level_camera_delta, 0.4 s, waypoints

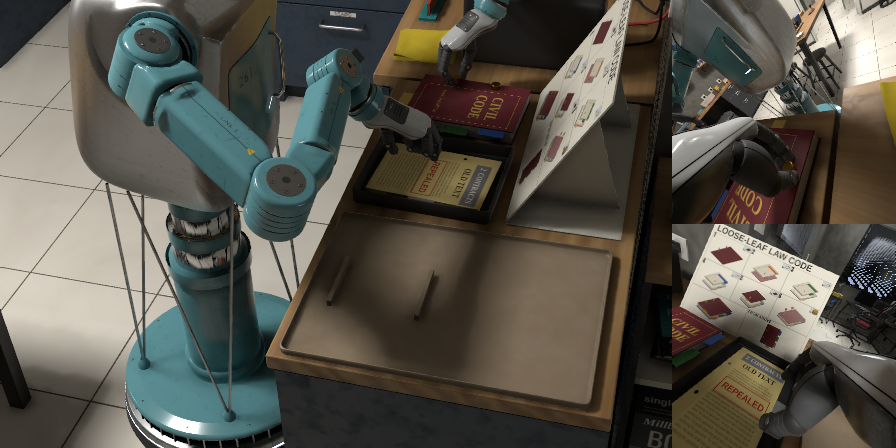R 76 1041 1470, 12 94 30, 93 0 -36, 37, tips 15 11 124, 15 82 126, 6 43 74. L 182 1099 1805, -1 100 0, 85 1 53, 10, tips 16 -36 124, 24 -61 125, 6 -61 124. Base. Camera 1143, -3 63 78, 100 5 0

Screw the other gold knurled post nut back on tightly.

R500499500500500500499t500500500i500501500m500500500 L499498498499605500490t501488496i499507498m500505498 B500500500
